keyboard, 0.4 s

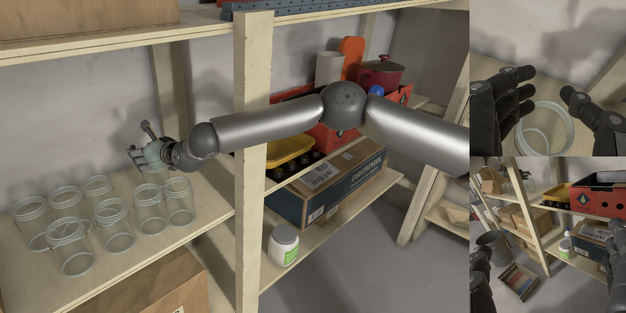R 848 366 818, -98 17 7, 9 13 99, 126, tips 0 -75 145, 23 74 147, 0 74 147, -23 74 147. L -258 423 737, -65 33 68, 65 -21 73, 27, tips 0 23 145, 23 -22 146, 0 -22 147, -23 -22 146. Camera 1568, 0 52 86, 100 1 0

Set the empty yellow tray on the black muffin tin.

L> d18 w4 e3
